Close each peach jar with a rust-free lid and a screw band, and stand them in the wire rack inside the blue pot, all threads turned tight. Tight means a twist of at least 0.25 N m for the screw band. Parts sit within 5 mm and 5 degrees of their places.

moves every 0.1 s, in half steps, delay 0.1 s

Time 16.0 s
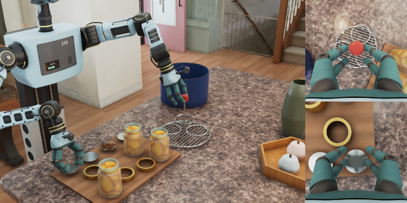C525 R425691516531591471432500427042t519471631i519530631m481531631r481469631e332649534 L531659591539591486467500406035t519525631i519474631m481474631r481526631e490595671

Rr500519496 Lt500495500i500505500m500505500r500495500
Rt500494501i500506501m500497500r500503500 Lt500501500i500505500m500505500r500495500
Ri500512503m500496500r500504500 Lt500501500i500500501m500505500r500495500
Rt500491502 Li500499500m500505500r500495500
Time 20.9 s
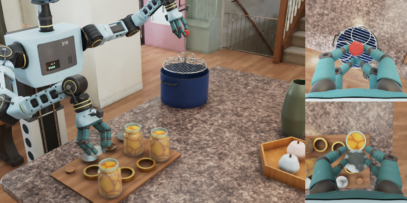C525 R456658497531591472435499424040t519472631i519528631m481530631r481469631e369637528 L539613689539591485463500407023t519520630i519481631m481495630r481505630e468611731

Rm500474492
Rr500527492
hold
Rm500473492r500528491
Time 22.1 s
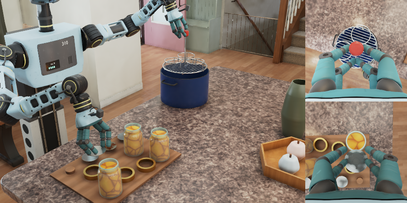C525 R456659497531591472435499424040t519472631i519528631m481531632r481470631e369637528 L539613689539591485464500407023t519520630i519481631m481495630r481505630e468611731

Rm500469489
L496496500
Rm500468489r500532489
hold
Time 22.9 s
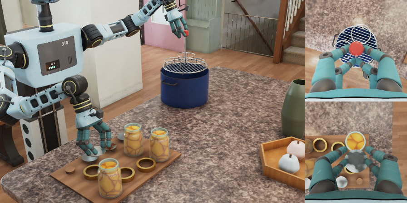C525 R456659496531591472435499424040t519472631i519528631m481531632r481470631e370637528 L539613689539591485464500407023t519520630i519481631m481495630r481505630e468611731

R538502466m500466487
R539504463
R535508467m500465487r500535487
R527512475m500465486
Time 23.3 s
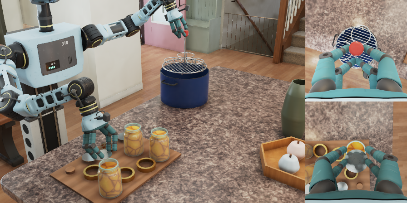C525 R463659490531591473435499424040t519472631i519528631m481531632r481470631e377634530 L539613689539591485464500407023t519520630i519481631m481495630r481505630e468611731

R519516482r500535486
R509518490m500464486r500536486
R502516495m500464485
R497516499m500463485r500536485
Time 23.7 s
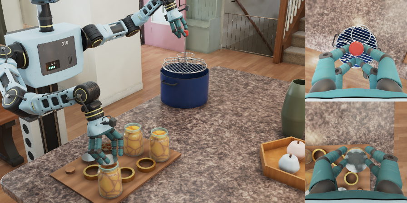C525 R467662487531591472435499424040t519472631i519528631m481531632r481470631e382632532 L539613689539591485464500407023t519520630i519481631m481495630r481505630e468611731

R496512500r500537485
R496508500
hold
Rm500462484r500538484
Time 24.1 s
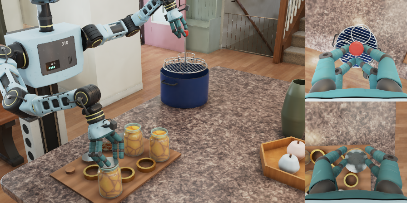C525 R467664487531591472435499424040t519472631i519528631m481531632r481470631e382632532 L539613689539591485464500407023t519520630i519481631m481495630r481505630e468611731

hold
hold
Rt500491500i500509500m500470488r500530488 L497504497
Rt500479500i500521500m500482495r500518495 L496514495
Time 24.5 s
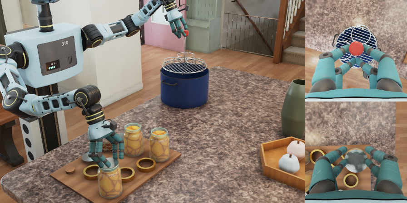C525 R467664487531591472435499424040t519472631i519528631m481531632r481470631e381632532 L539613689539591485464500407023t519520630i519481631m481495630r481505630e468611731

Rt500475500i500525500m500490499r500510499 L497528497
Rm500494500r500506500 L497540497e491522505
Rt500491500m500499501r500501501 L497560499e488534507
Rm500503501r500497501 L496580500
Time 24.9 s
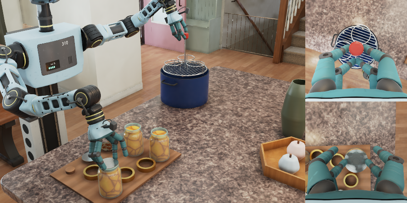C525 R467664487531591472435499424088t519447631i519551631m481531632r481469632e382633532 L539618688539591485464500407023t519520630i519481631m481495630r481505630e467614732

Rm500508501r500492501 L496602500
R496498501500502500500m500516500r500484500 L496618500498500501500
R498482505502508499500m500519499r500481499 L496624500
R501468513502516499500m500516498r500483498 L494622500e465542514
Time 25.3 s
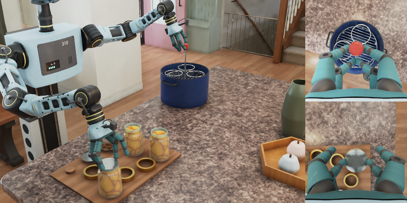C525 R467664487531591472434499425092t519446631i519554631m481540633r481460633e382632532 L539635688538591485464500407023t519520630i519481631m481495630r481505630e461622735

R508470527503534501500m500511498 L494608500
R514482542503550503500m500506499 L494588500
R518494551503564503500 L496562500
R519500555501570502500 L496542500
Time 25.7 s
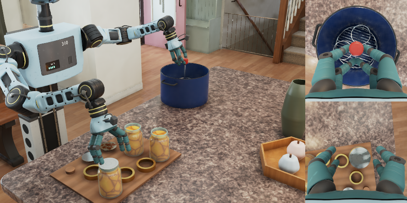C525 R469660491524592468421500439092t519446631i519554631m481553631r481447631e387631535 L539653688538591485464500407023t519520630i519481631m481495630r481505630e456626737

R520502557498572501500r500499500 L496522500
R520506557496572500500
R517522556493570498500e556486549
R518544553490566497500
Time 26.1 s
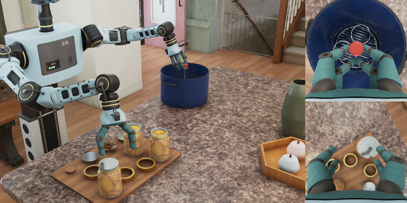C525 R472661499511592462404499471092t519446631i519554631m481554631r481446631e394629540 L539658688538591485464500407023t519520630i519481631m481495630r481505630e455627737

R513578540492550497500
R508604525495530498500
R500608511497514499500
R497590503
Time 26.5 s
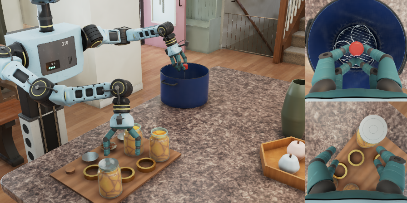C525 R475674506499590456400500502092t519446631i519554631m481554631r481446631e401632549 L539658688538591485464500407023t519520630i519481631m481495630r481505630e455627737

R494556502
hold
hold
R496500500499500498500
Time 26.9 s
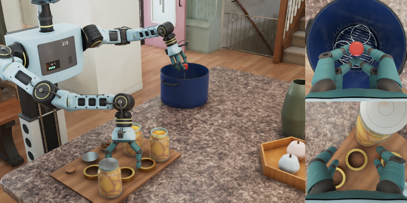C525 R475683507498590455400500504092t519446631i519554631m481554631r481446631e401634551 L539658688538591485464500407023t519520630i519481631m481495630r481505630e455627737

hold
hold
hold
R496510500
R496524500
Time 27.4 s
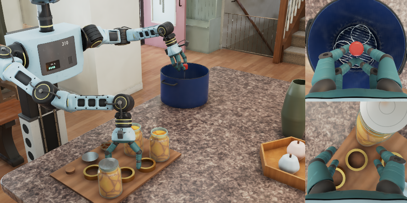C525 R475684506499589455400501504092t519446631i519554631m481554631r481446631e401634551 L539658688538591485464500407023t519520630i519481631m481495630r481505630e455627737

R496536500
R496540500500498500500
R496540500
R494536502
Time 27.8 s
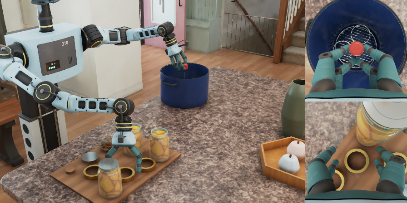C525 R475689506499589455400500503092t519446631i519554631m481554631r481446631e402635553 L539658688538591485464500407023t519520630i519481631m481495630r481505630e455627737

R494524502
hold
R496502500
R496500500
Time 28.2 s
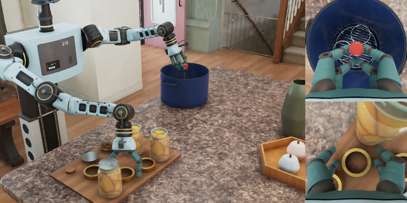C525 R475693506499589455400500503092t519446631i519554631m481554631r481446631e402636553 L539658688538591485464500407023t519520630i519481631m481495630r481505630e455627737

hold
hold
Rt500512500i500488500m500488500r500512500 Lt500489496i500519492m500516491r500484491
Lt500499500i500499500m500501500r500501500
Rt500511500i500489500m500489500r500511500 Lt500502500i500498500m500498500r500502500
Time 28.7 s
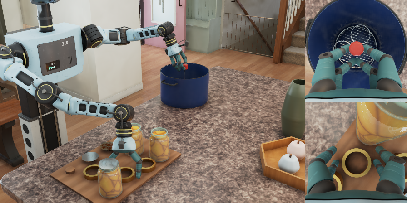C525 R475694506499589455400500503076t519454631i519547631m481547631r481453631e402635554 L539658688538591485464500407024t519521630i519480631m481495630r481506630e455627737

Rt500505500i500490500m500490500r500510500 Lt500504500i500496500m500496500r500504500
Ri500497500m500500499r500501500 Lt500511500i500490500m500484500r500515500
Rt500507500i500489500m500488500r500513500 Lt500524500i500476499m500469500r500531500
Rt500501500i500501500m500498500r500502500 Lt500525501i500475500m500465501r500535501
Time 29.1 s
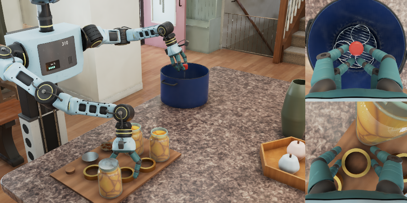C525 R475694506499589455400500503063t519460631i519539631m481543631r481457631e402635554 L539657688538591485464500407045t519532631i519470631m481482631r481519631e455627737

Rt500499500m500497500r500502500 Lt500515500i500483500m500473500r500527500
Rm500497500r500502500 Lt500504500i500493500
Rm500496500r500503500
R496486501 L497486499m500497500
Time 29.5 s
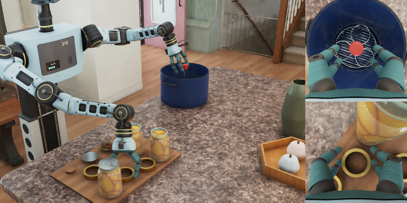C525 R475694506499589455400500503065t519459631i519540631m481543631r481457631e402635554 L539657688538591485464499407076t519546631i519454631m481456631r481544631e455627737

R498462505m500495500r500504500 L497462499
R497430510 L496432500496490501500r500501500
R496398517r500505500 L496408500491472504500e526480490
R493376522m500494500e494472474 L494412502481448507500e530482488
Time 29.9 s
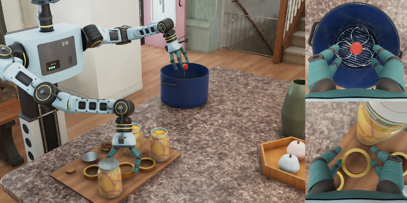C525 R475687507499589455400500503065t519459631i519541631m481543631r481457631e401635552 L539651688538591485466498406076t519546631i519454631m481454631r481545631e456626737

R492364524r500506500 L494436502472420511500e522488489
R488374520503492501500 L494466502465402514500e514494492
R479396508505480502500m500494500 L495482504460392513500
R467428493505468502500m500493500r500507500 L494488502460388513500
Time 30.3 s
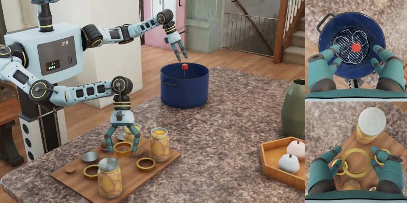C525 R474664511501590456400501499065t519459631i519541631m481543631r481457631e399631546 L539641689539591487518479404075t519546631i519454631m481454631r481546631e460624735

R460460481505458502500 L494490502459386511500
R457484472505454502500 L494490500459386510500e509498495
R457494467504452500500m500492500r500508500 L494490502457386510500e507502495
R458498469503450501500 L494490502456386508500e509498495
